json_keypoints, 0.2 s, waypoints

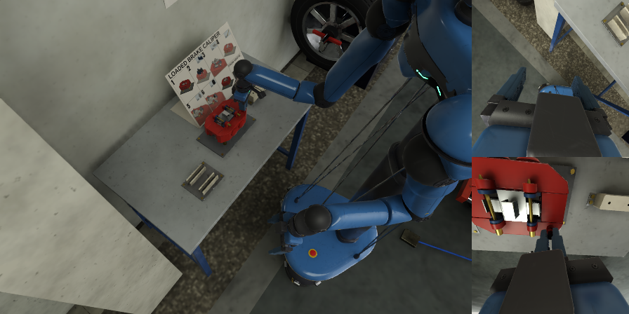R 470 -340 144, 0 0 -100, -37 -93 0, 11. L 369 250 203, 48 0 -88, 0 -100 0, 94. Base. Camera 471 532 1274, 2 -48 -88, -100 -1 -2
{"right": {"points": [470.2, -340.2, 263.7, 476.0, -325.7, 143.7, 464.5, -354.6, 143.7]}, "left": {"points": [311.7, 250.0, 308.1, 369.4, 193.0, 202.9, 369.6, 307.0, 202.9]}, "base": [0.0, 0.0, 0.000]}

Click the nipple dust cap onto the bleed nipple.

{"right": {"points": [471.1, -340.2, 264.4, 480.0, -317.0, 144.3, 461.1, -363.4, 144.4]}, "left": {"points": [311.7, 250.5, 308.1, 369.3, 193.2, 203.1, 369.1, 307.2, 202.6]}, "base": [0.6, 0.1, 0.000]}
